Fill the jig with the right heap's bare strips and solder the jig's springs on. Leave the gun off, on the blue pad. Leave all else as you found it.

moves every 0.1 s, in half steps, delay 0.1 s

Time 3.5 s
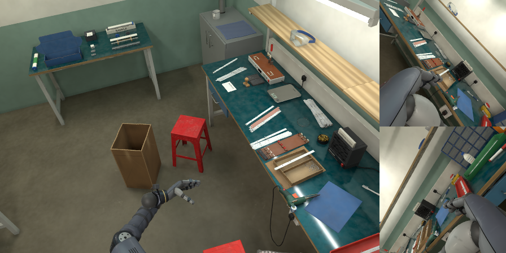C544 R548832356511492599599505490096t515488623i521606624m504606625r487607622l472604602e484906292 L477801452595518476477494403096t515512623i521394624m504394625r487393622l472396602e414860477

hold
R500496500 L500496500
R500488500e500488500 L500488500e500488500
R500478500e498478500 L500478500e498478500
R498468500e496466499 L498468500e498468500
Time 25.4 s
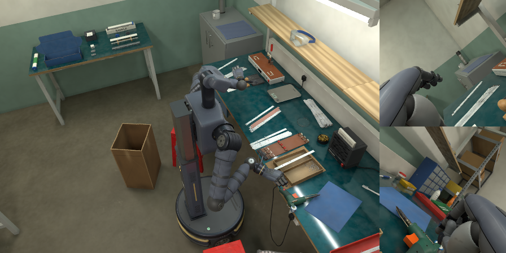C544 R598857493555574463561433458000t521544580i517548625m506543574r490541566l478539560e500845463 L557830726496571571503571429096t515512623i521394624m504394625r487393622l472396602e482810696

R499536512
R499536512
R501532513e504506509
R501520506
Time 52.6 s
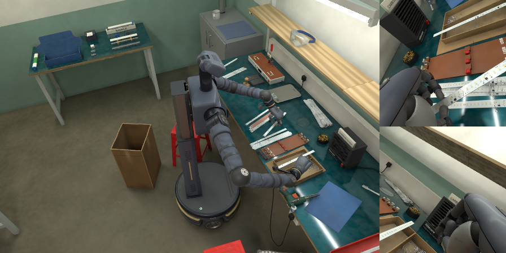C544 R630848526547571553546429553000t521544580i517548624m506543574r490541566l478539560e531795467 L608862617496600497424499565004t518467606i519441608m506455562r490458556l478458551e543835696

L527512426499536496500
L524512428501536496500
L523516431501536496500
L520522439501534496500
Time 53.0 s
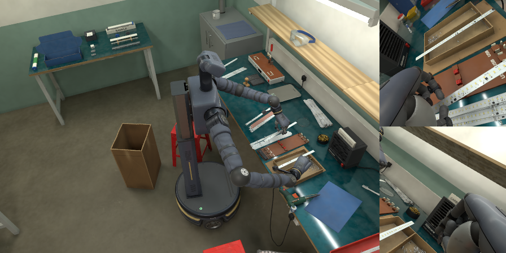C544 R630848526547571553546429553000t521544580i517548624m506543574r490541566l478539560e531795467 L614865601497600499445500584004t518467606i519441608m506455562r490458556l478458551e553833684

L514532456500524498500
L509540477
L504534493500502500500
hold
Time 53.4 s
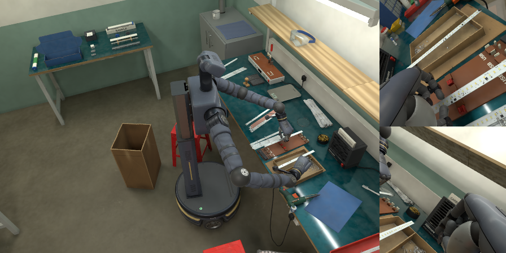C544 R630848525547571553546429553000t521544580i517548624m506543574r490541566l478539560e531795467 L617872593498600500457499590004t518467606i519441608m506455562r490458556l478458551e557832674

hold
hold
hold
L498510500502500498500t502495498r500499500
L497520497
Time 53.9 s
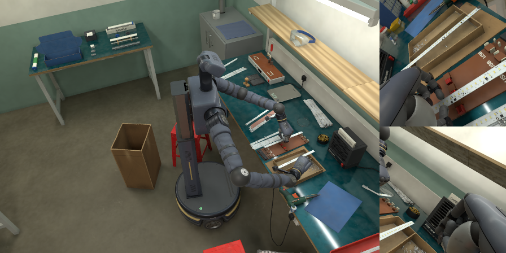C544 R630848525547571553546429553000t521544580i517548624m506543574r490541566l478539560e531795467 L617873593498600500458499591004t518467606i519441608m506455562r490458556l478458551e557833673

L498522498502500500500
L500520500
L500514500
L500510500
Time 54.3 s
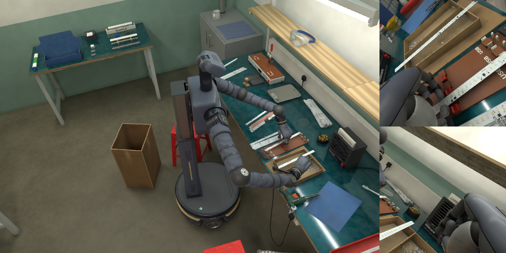C544 R630848525547571553546429553000t521544580i517548624m506543574r490541566l478539560e531795467 L617877592499600501458498591004t519467606i519441608m506455562r490457556l478458551e556834672

Lt499496498m500500501l501500501
hold
L500508502m500501502r500501501l501501502
hold
L500500500500500500500
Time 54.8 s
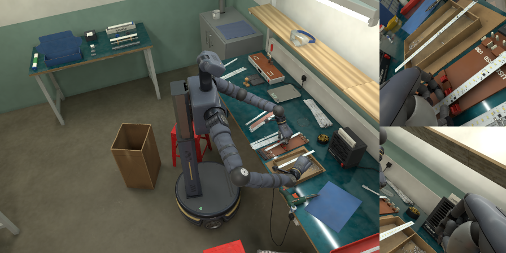C544 R630848526547571553546429553000t521544580i517548624m506543574r490541566l478539560e531795467 L617878592499600501458499591003t519467606i519441607m506455564r490458557l479459552e556834672

hold
hold
hold
Li500503499m500500501r500500501
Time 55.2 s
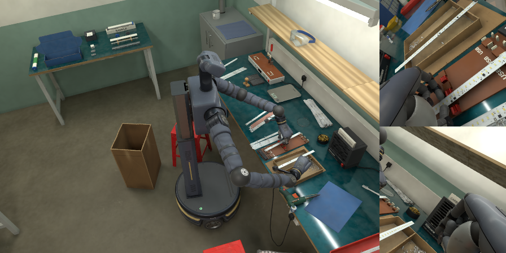C544 R630848526547571553546429553000t521544580i517548624m506543574r490541566l478539560e531795467 L617877592499600501458499591003t519467606i519441608m506456565r490458557l479459552e556834672

Lt500499499i500501499r500500501
Lt500501500i500499500m500500499r500500499
Lt500502501i500498500m500500499r500500499
Lt500503501i500498500
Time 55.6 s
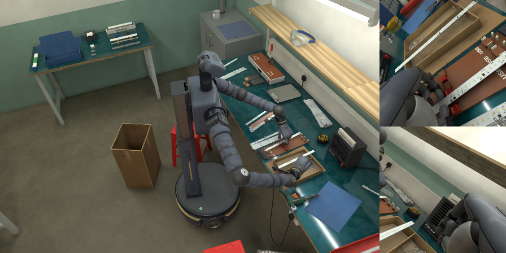C544 R630848526547571553546429553000t521544580i517548624m506543574r490541566l478539560e531795467 L617878592499600501458499591004t518467606i518441608m506456565r490458558l479459553e556834672

Lt500502500
Li500498500m500501504r500501502l500501502
Lm500500506r500501504l500501504
Lt499499500m500501507l500501503
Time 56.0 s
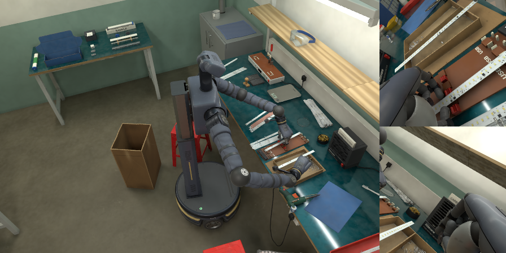C544 R630848525547571553546429553000t521544580i517548624m506543574r490541566l478539560e531795467 L617878592499600501458499591007t518469606i518438608m506457567r490459559l478460554e556834672

Lm500500505
Lm500500504r500500502l500500502
hold
L497482512500496500500r500500502
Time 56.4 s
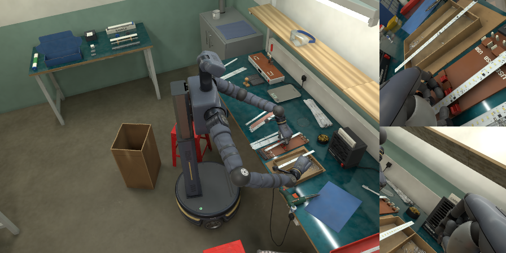C544 R630848525547571553546429553000t521544580i517548624m506543574r490541566l478539560e531795467 L617878592499600501458499591007t518469606i518437608m506457573r490459562l478461557e556834672

L492462525500490500500r500500502l501500502
L484460554500476500500r500500502
L472470580500462500500r500500502
L469476596500454500500
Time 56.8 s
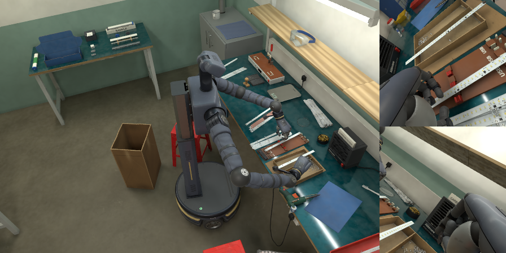C544 R630848525547571553546429553000t521544580i517548624m506543574r490541566l478539560e531795467 L614871600499600501446499584006t518468606i518437608m506457574r490459565l479461559e554834679

L468478599500452500500
L468480599502452500500
L468482597502454500500
L468482597500454500500
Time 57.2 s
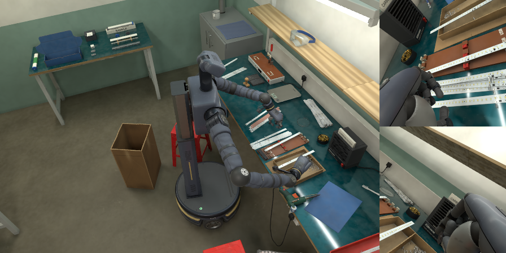C544 R630848526547571553546429553000t521544580i517548624m506543574r490541566l478539560e531795467 L607866621499600501420499560006t518468606i518437608m506457574r490459566l479461559e542837695

L470480600500454502500
L470480600502454502500
L468480599502452500500
L468482597500452500500
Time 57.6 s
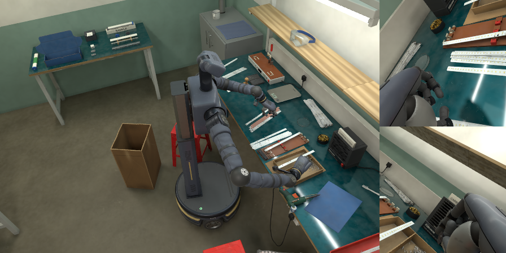C544 R630848526547571553546429553000t521544580i517548624m506543574r490541566l478539560e531795467 L600862643499600500404499529006t518468606i518437608m506457574r490459566l479461559e529836708

L468482597500454500500
L468482599502454500500
L468484599502452500500e449466546
L468486599502452500500e447462544
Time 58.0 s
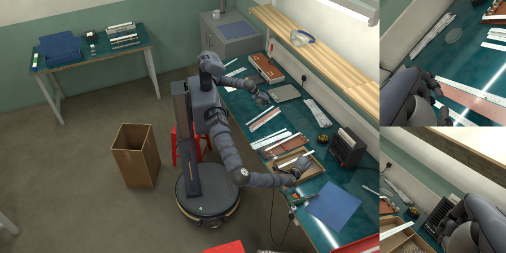C544 R630848526547571553546429553000t521544580i517548624m506543574r490541566l478539560e531795467 L593858665500600500400500493006t518468606i518437608m506457574r490459566l479461559e516832718

L468486599500454500500
L466488599500454500500
L466490599502456502500
L466492599502458502500
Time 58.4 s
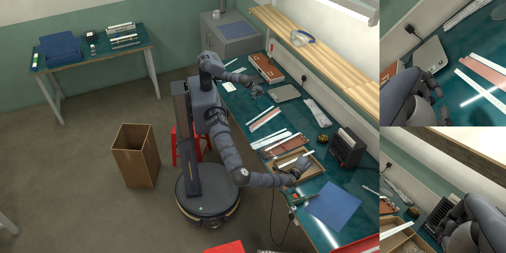C544 R630848526547571553546429553000t521544580i517548624m506543574r490541566l478539560e531795467 L586855686500600500409500459006t518468606i518437608m506457574r490459566l479461559e504823728

L466492599502458500500
L464494599500458500500
L464496599500458500500
L464496601502458500500e463398527
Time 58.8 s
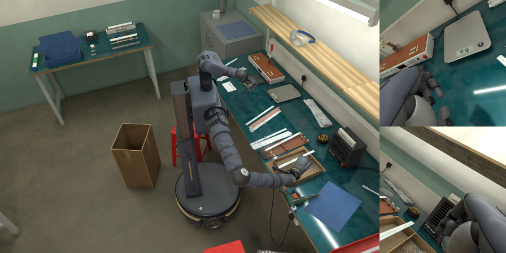C544 R630848526547571553546429553000t521544580i517548624m506543574r490541566l478539560e531795467 L578853708500600500426500433006t518468606i518437608m506457574r490459566l479461559e492810734

L464498601502458500500e480362524
L465498595500460500500e508326512
L466498589500462500500e519340498
L465494595502460500500e508388490
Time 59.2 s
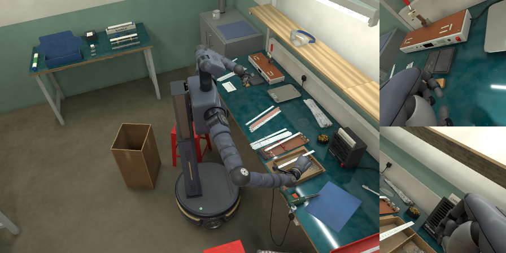C544 R630848526547571553546429553000t521544580i517548624m506543574r490541566l478539560e531796467 L570853729500600500450500413006t518468606i518437608m506457574r490459566l479461559e488780739

L464498599500458500500e503432488
L464500601500458500500
L462498600500458502500
L462500598502458502500
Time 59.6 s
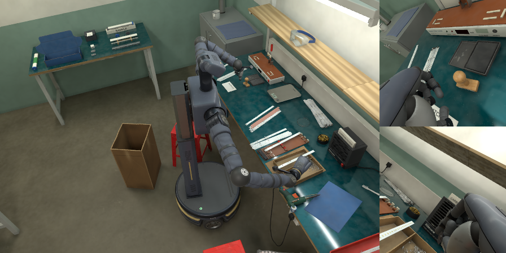C544 R630848526547571553546429553000t521544580i517548624m506543574r490541566l478539560e531795467 L562853750500600500479500402006t518468606i518437608m506457574r490459566l479461559e489762737

L464502597502458500500
L466510597500458500500
L468518597500458500500
L473524596502458500500
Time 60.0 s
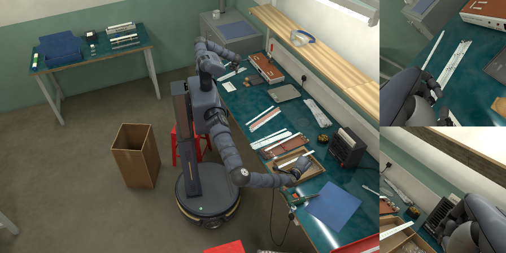C544 R630848525547571553546429553000t521544580i517548624m506543574r490541566l478539560e531795467 L554854771500600499511499401006t518468606i518437608m506457574r490459566l479461559e488763737

L476530591502460500500
L479536587502462500500
L479542586502462500500
L478550583502460500500
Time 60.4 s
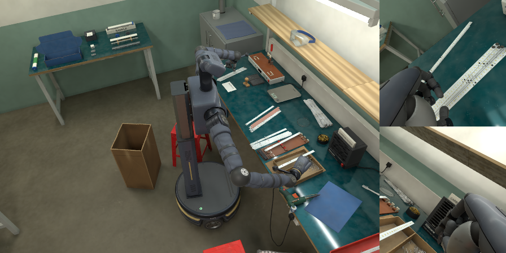C544 R630848525547571553546429553000t521544580i517548624m506543574r490541566l478539560e531795467 L549861791500600500540500408006t518468606i518437608m506457574r490459566l479461559e488782739

L482552580502462500500
L492538556502472500500
L499516522
hold
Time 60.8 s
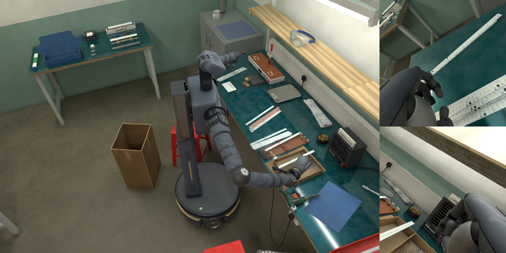C544 R630848526547571553546429553000t521544580i517548624m506543574r490541566l478539560e531795467 L545870805500600499561499420006t518468606i518437608m506457574r490459566l479461559e497808735

hold
L502498500
hold
L504506501
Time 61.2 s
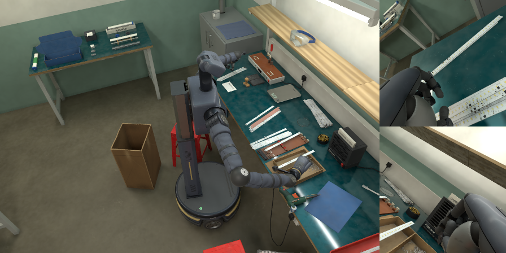C544 R630848526547571553546429553000t521544580i517548624m506543574r490541566l478539560e531795467 L546870805500600500560500420006t518468606i518437608m506457574r490459566l479461559e498808735

L506522501495502497500
L510538500489506494500
L512540503490506492500
L510536502493504494500
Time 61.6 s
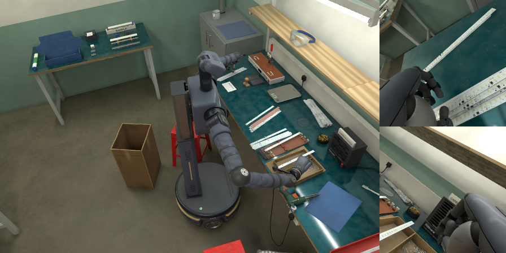C544 R630848525547571553546429553000t521544580i517548624m506543574r490541566l478539560e531795467 L547876805503600495558494419006t518468606i518437608m506457574r490459566l479461559e500810734

L504526501
L502516500
L500508500
hold
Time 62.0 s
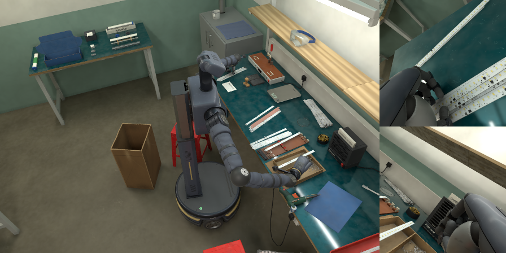C544 R630848526547571553546429553000t521544580i517548624m506543574r490541566l478539560e531795467 L548881805505600493557491418006t518468606i518437608m506457574r490459566l479461559e504813732

hold
Lt500501500
hold
L500502500
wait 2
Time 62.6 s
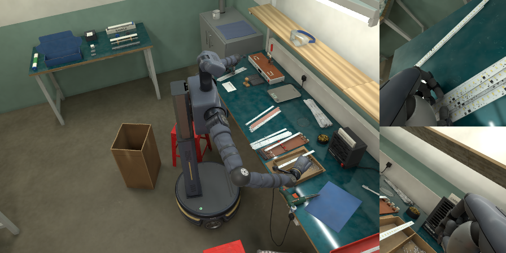C544 R630848526547571553546429553000t521544580i517548624m506543574r490541566l478539560e531795467 L548881805505600493557492418007t517469606i518437608m506457574r490459566l479461559e504814732

Lt500500501
L500502500
hold
Lt500501501
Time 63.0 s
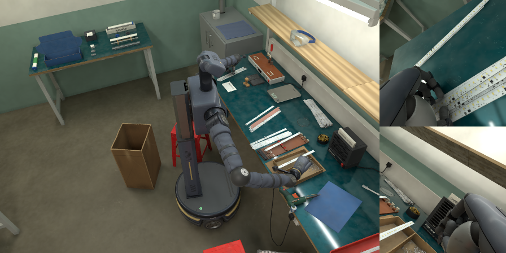C544 R630848525547571553546429553000t521544580i517548624m506543574r490541566l478539560e531795467 L548881805505600493557492418006t518468606i518437608m506457574r490459566l479461559e504814732

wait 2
L500504500498500498500
L500504500493500494500
L498504502489500494500
Li499500500
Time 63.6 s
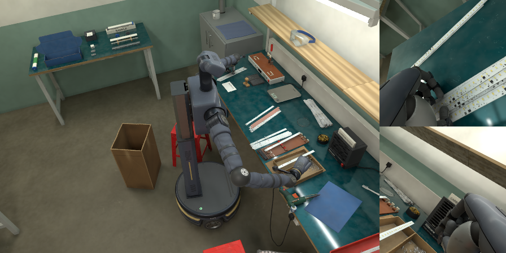C544 R630848525547571553546429553000t521544580i517548624m506543574r490541566l478539560e531795467 L548881805507599490557487419006t518469606i518438607m506457574r490459566l479461559e504813732

hold
L500502498i499499501
hold
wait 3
Lt500495500i500504501
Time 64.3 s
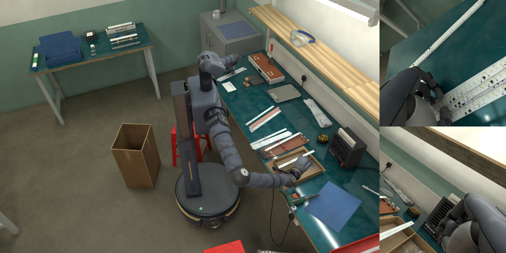C544 R630848525547571553546429553000t521544580i517548624m506543574r490541566l478539560e531795467 L548881805508599488557485419007t518469607i518438607m506457574r490459566l479461559e504813732

hold
Li501505500
Lt500501499i500501500
Lt500498497i500503498m500500499r500500499l500500499
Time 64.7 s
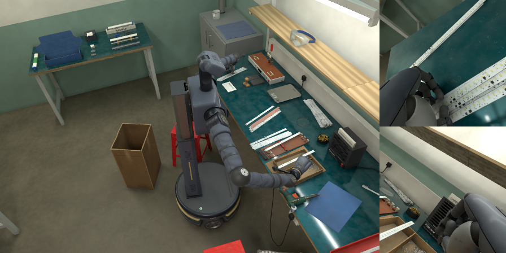C544 R630848525547571553546429553000t521544580i517548624m506543574r490541566l478539560e531795467 L548881805508599488557486419003t517466607i518440608m506457574r490459566l479461559e504813733

L500502500t501496497i501504498m500500497r500500497l500500497
hold
Li501504499m500500497r500500497l501500497
Lt500495498m500500497r500500497
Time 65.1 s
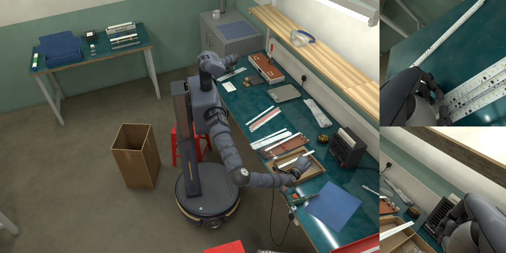C544 R630848526547571553546429553000t521544580i517548624m506543574r490541566l478539560e531795467 L548881805508599488557485419003t518467606i519441607m506457572r490459563l479461557e504813733

Lm500500497l501499498
Lm500500497r500500497l500500498
hold
L500498500m500500497r500499497l500500498
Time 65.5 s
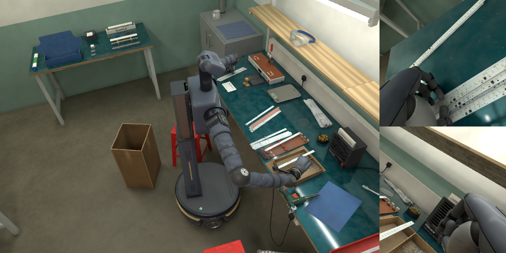C544 R630848525547571553546429553000t521544580i517548624m506543574r490541566l478539560e531795467 L548881805508599488557485419003t518467607i519441608m506456568r490459560l479460554e504813733

L500492500
L500482500t500496499i500503499m500500497l500499498
L500470500500500498500i500502499m500499498r499499498
L500466500t500499502i500503502m500500510r500501509l500501508
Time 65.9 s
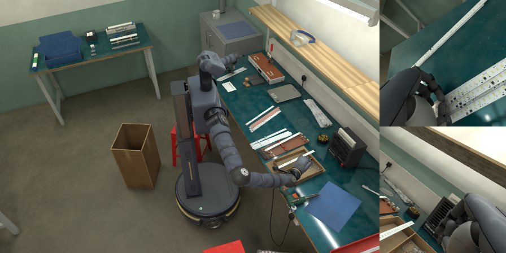C544 R630848526547571553546429553000t521544580i517548624m506543574r490541566l478539560e531795467 L548879805508599488557485419000t518462605i519445606m506456565r490459557l479460552e503812733

Lt500499502
L500494500t500497501i500503501
L500500500t500496500
Lt500499499i500502499
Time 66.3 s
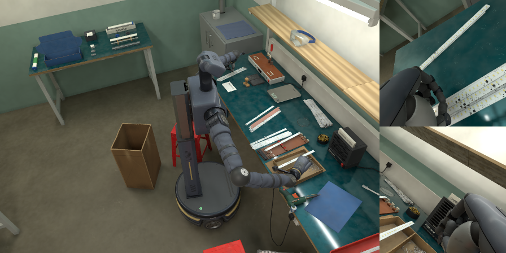C544 R630848525547571553546429553000t521544580i517548624m506543574r490541566l478539560e531795467 L548875805509599488557485419000t518461607i519447608m506457574r490460566l478461560e501810734

Lt500498498i501503498m500500499r500500499l500500499
Lt500501499i500500499
Lt500505500i499494500
Lt500509502i499490500m500500501r500500501l501500500
Lt500507500i499491500
